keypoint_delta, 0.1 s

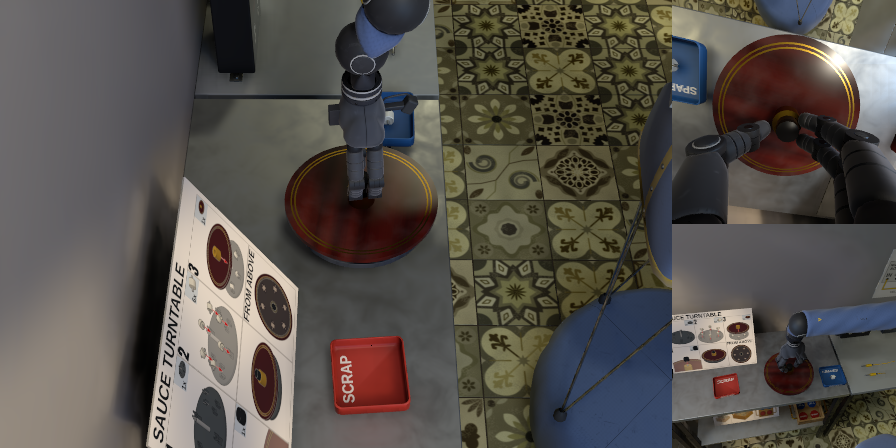R 28 1319 1205, 0 100 -1, 12 -1 -99, 35, tips 0 -29 177, 15 28 178, -15 28 178. Base. Camera 1422, -1 77 64, 100 1 0

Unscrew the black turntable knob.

R502499499521500494477500507i500500500m500500500 B500500500
